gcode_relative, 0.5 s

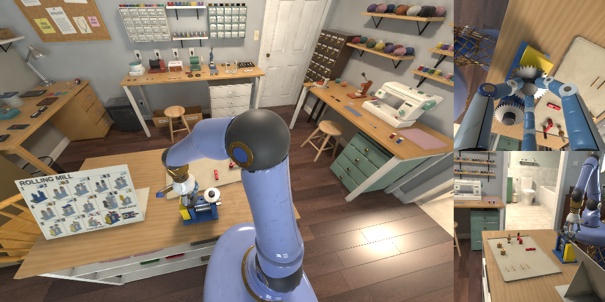R 361 246 176, 0 0 -100, 100 -4 0, 24, tips 0 -20 147, 17 9 146, -17 10 147. Base. Camera 19 137 784, 69 -12 -72, -17 -98 0

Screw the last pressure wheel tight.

G91 G1 X0.2 Y0.0 Z0.5 A0.0 B0.1 C-60.5 S9.0
